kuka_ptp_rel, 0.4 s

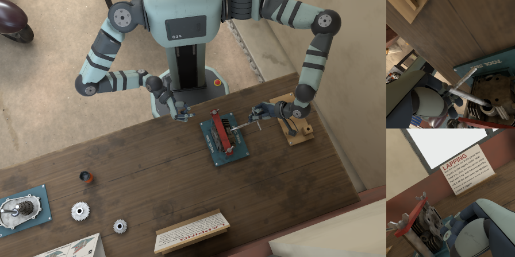R joints 50 44 57 131 -68 25 -70, 378 -15 101, 28 94 -17, 96 -29 -1, 0, tips 17 37 67, 15 40 104, 5 37 62, -8 34 55. L joints 118 54 40 96 38 -59 91, 439 199 138, 18 -94 -29, 71 -8 70, 0, tips 13 -51 97, 18 -37 103, 3 -27 96, -9 -37 47. Torso joints 772. Base. Camera 834 -45 1335, -31 2 -95, 13 99 -2

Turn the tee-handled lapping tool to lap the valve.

R: PTP_REL {A1 -0.32, A2 0.12, A3 -0.11, A4 0.41, A5 -0.41, A6 -0.34, A7 -0.69}
L: PTP_REL {A1 -7.10, A2 -2.45, A3 4.54, A4 -8.54, A5 1.97, A6 -14.71, A7 13.00}
